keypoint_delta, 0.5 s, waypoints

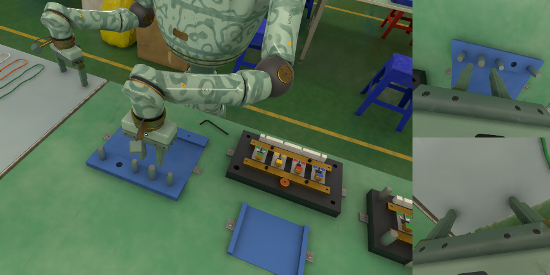R -411 630 851, 0 100 0, -80 0 60, 110. L -76 541 431, 0 100 0, -93 0 35, 36. Base. Camera 644, 8 73 68, 99 -11 0

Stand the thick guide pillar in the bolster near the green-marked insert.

R500500500 L501505499498499501498500501 B500500500
